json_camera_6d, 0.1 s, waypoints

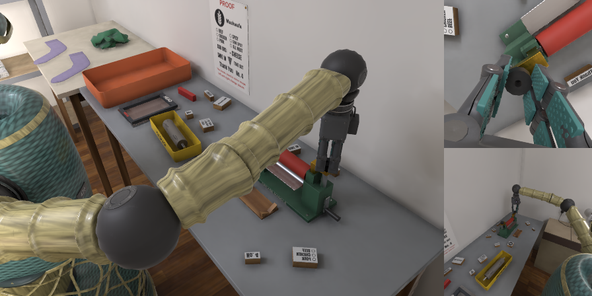R 252 30 825, 6 78 62, 29 -61 74, 27. Camera 722, -6 -79 -61
{"arm": {"position": [0.252, 0.030, 0.825], "rotation": [-0.956, -0.136, 0.260, 0.288, -0.610, 0.738], "gripper": 0.027}}

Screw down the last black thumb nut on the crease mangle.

{"arm": {"position": [0.253, 0.029, 0.825], "rotation": [-0.421, -0.546, 0.725, 0.905, -0.303, 0.297], "gripper": 0.020}}
